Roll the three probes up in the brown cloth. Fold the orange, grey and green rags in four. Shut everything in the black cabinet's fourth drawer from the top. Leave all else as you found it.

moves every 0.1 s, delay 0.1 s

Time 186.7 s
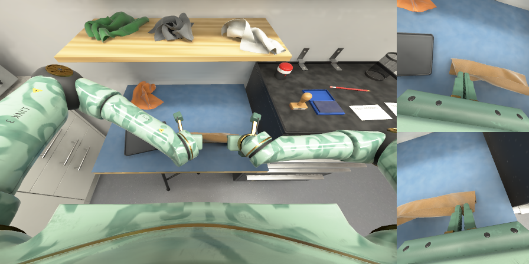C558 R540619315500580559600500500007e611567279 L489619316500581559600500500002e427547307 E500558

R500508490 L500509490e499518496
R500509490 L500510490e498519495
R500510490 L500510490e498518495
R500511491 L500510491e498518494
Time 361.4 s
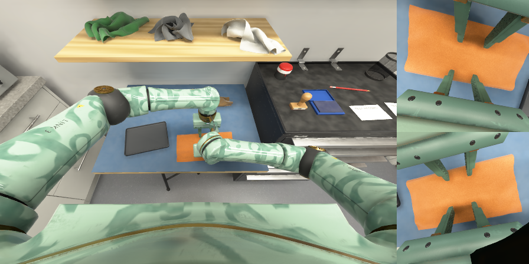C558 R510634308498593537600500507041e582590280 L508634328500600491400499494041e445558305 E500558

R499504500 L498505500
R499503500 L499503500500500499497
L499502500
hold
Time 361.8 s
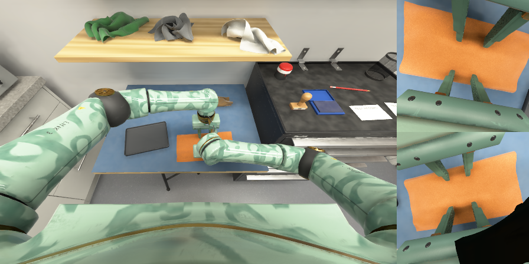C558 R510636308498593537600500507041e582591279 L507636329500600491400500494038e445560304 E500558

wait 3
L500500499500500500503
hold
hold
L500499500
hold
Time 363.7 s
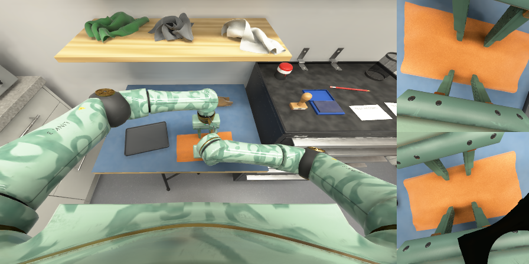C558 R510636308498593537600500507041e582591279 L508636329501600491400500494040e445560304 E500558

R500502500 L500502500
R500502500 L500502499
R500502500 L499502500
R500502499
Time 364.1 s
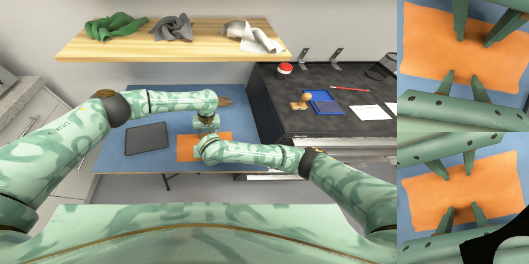C558 R510637309498593537600500507041e582591279 L508637329501600491400500494040e445560304 E500558

R500502499500501500497 L500501500
R500502499 L500501499
R500502499500500500500 L500502499
hold
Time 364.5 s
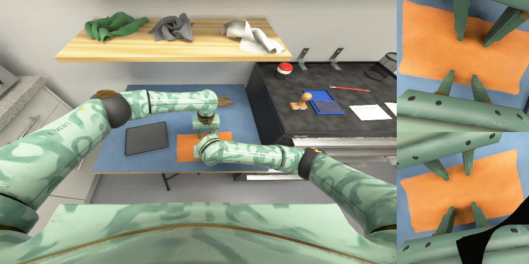C558 R510637309498593537600500506039e582591279 L508638329501600491400500494040e445561304 E500558

hold
L500502500
hold
hold
R500502500499500500497 L500502500500500500495
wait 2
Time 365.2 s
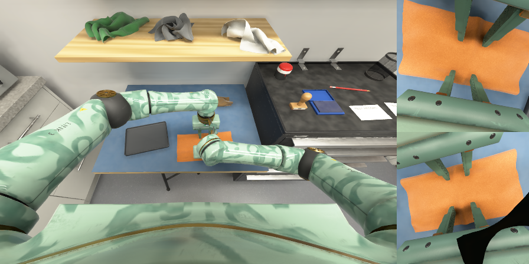C558 R510637309498593537600500506037e582591279 L508638329500600491400500494035e446561304 E500558

hold
R500502500500500500494 L500502499500500500495
hold
hold
R500501499
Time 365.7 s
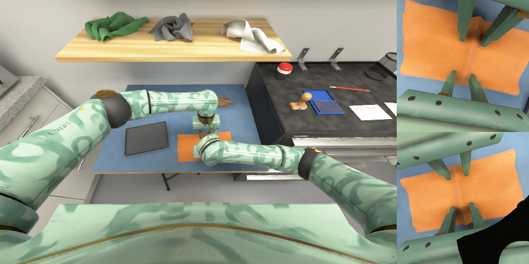C558 R510637309498593537600500506031e582591279 L508638329500600491400500494031e445561304 E500558

R500501499500500500495 L500502499500500500495
R500502500
hold
hold
R500502500499500500495 L500502500499500500494
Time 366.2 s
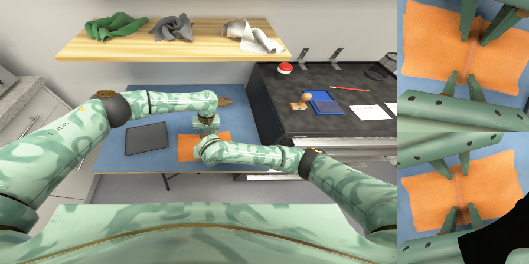C558 R510637309498593538600500506027e582591279 L508638329500600492400500494027e445561304 E500558

hold
R500502500500500500500
hold
R500501500500500500494 L499502499500500500495
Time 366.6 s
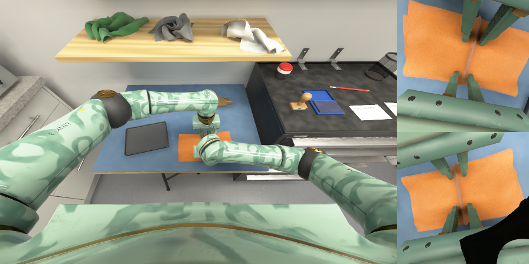C558 R510637309498593537600500506022e582591279 L508638329500600491400500494021e446561304 E500558

R500502500
hold
hold
R500502500500500500495 L500502500500500500495
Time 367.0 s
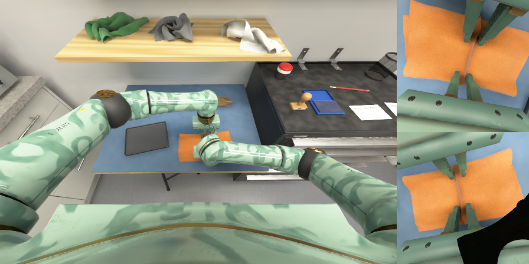C558 R510637309498593537600500506017e582591279 L508638329501600491400500494017e445561304 E500558

hold
hold
L499503499
R500501500499500500494 L499502499499500501494
R500502500499500500494 L499502500499500501494
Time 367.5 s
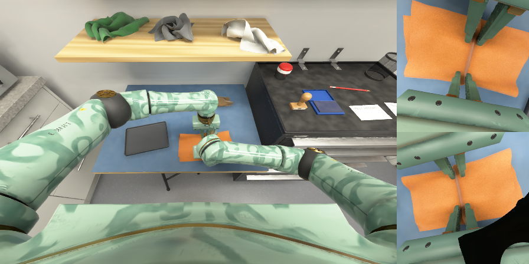C558 R510637309498593538600500506012e582591279 L508638329501600492400500494013e445561304 E500558

R500502500500500500495 L500502500500500500495
hold
hold
hold
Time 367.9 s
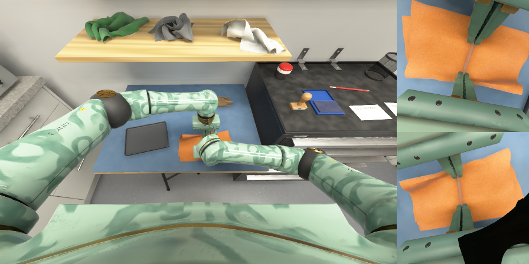C558 R510637309498593538600500506002e582591279 L508638329500600492400500494002e445561304 E500558

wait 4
R501501500499500500511 L500503499499500500511
L501502499
R501501500500500500500
hold
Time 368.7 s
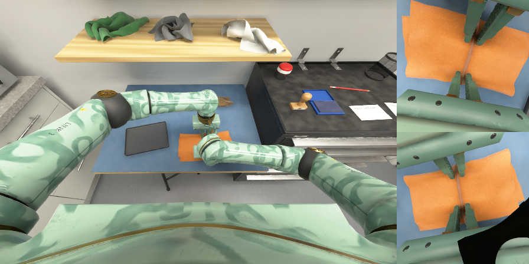C558 R510637308498593537600500506013e582591279 L508637329500600491400500494013e446561304 E500558

R501502500500500500504 L500502500500500500504
L501502500
R501501500500500500505 L501502499500500500505
hold
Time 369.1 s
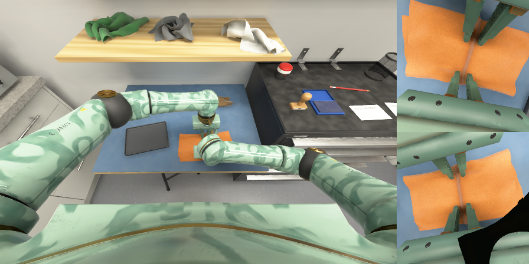C558 R510637309498593537600500506021e582591279 L508638329500600491400500494021e446561304 E500558

R501502500500500500504 L501502500500501500504
hold
R502502500500500499504 L501501499500500500505
hold
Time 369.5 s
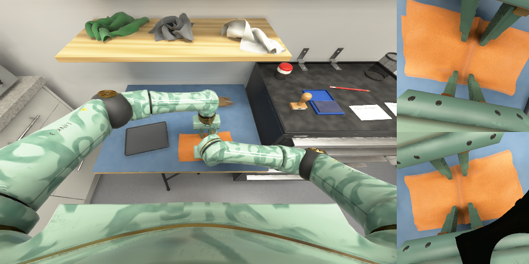C558 R510637309498593538600500506028e583591279 L508638329500600491400500494028e446561304 E500558

R502501500499500500504 L501502500500500500503
L502502500
R501502500
hold
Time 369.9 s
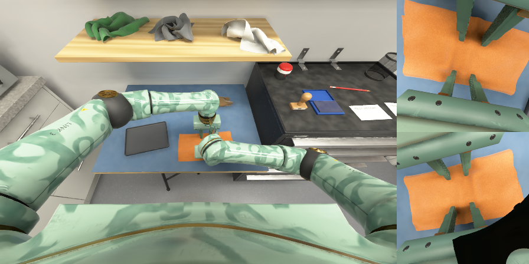C558 R511637309498593537600500506032e583591279 L508638329500600492400499494031e447561304 E500558

hold
R500492499498500500497 L501491500499500499497
R498483498495500499500 L500481500
R489480498491500499500 L491478500
R477482496489500499497 L480482499501500500500
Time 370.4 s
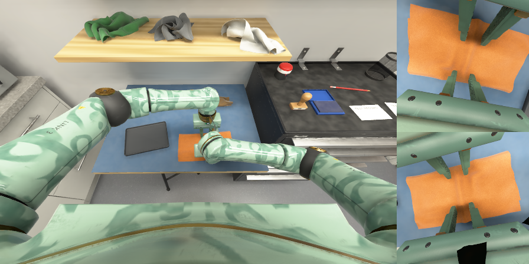C558 R510634308498594534600500506029e582590279 L508634329501600491400500494028e445559305 E500558

R463487495488500499500 L465488499
R454493495489500498500 L454494499501500499500
R454499496493500496500 L452500498501500497497
R458503496498500495500 L457504497500500496500
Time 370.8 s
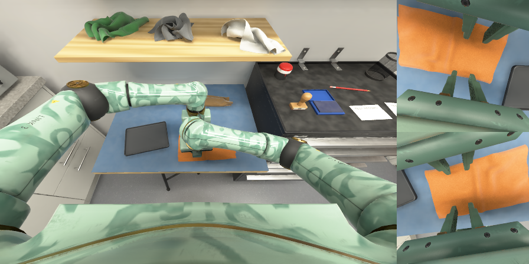C558 R496629306500598518600499506026e566588286 L495628329501600493400501494028e430555306 E500558

R467506497500500496500 L466507497500500496500
R477506498501500497500 L476507498500500497500
R488504499 L488504499
R496502499
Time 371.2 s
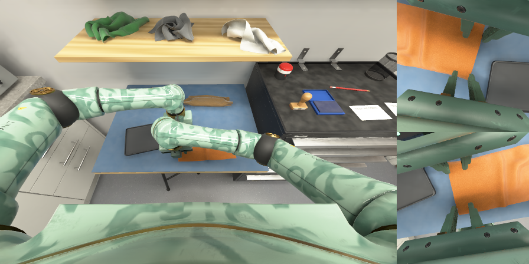C558 R482631306507599516600492506026e549585288 L481631328507600493400507494025e414557301 E500558

hold
L500500499
hold
R499501500 L498502500
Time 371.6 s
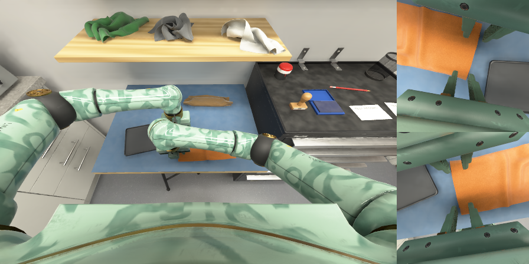C558 R481631305507598516600492506026e548586287 L479631328507599493400507494025e413557301 E500558

R498503500 L497503501
R497505499 L495505502
R496507499 L495507502
R497508500 L496509501
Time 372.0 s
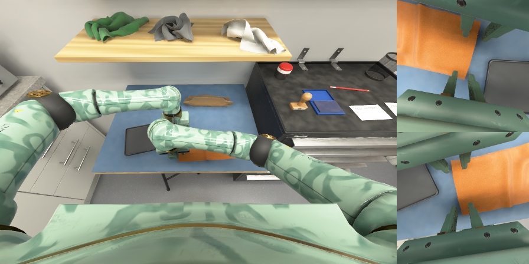C558 R480632305506598516600492506026e547586287 L478632328507599493400507494025e413558300 E500558

R499508500 L499509500
R500507499 L500508499
R501505500 L500505500
L500502500
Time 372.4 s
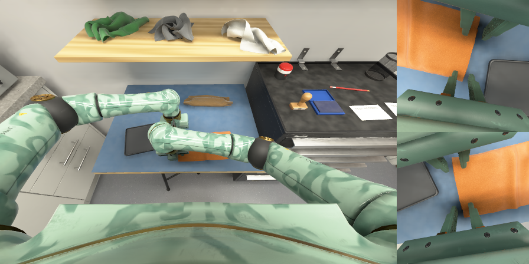C558 R479636305507598516600492506026e547587286 L477636328507599493400507494025e413560299 E500558

R500501499
hold
hold
hold
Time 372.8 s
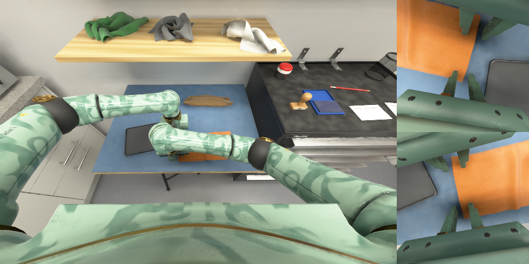C558 R479637305506598516600492506026e547587285 L477637329507600493400507494025e413560299 E500558

R500500500 L500501500
R500501500 L500502500
R500502500 L500502499
L500502499
R500501499 L500502499
